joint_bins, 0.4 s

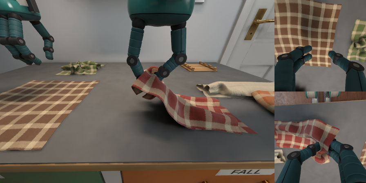R joints 111 47 -76 122 93 -86 9, 368 -32 262, 0 0 -100, -1 100 0, 0, tips 0 -6 142, 12 8 145, -12 8 145. L joints 101 82 -72 109 -83 87 51, 485 279 282, 0 1 -100, 100 1 0, 40, tips 0 29 145, 12 -28 147, -12 -28 147. Torso joints 405. Base. Head 0 30. Camera 189 0 336, 87 0 -50, 0 -100 0

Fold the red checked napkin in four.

121 103 118 112 111 134 135 0 128 128 128 128 128 128 128 128 128 128 128 128 128 128 128 128 81 128 128 128 128 128 128 128 128 128 128 128 128 128 128 128
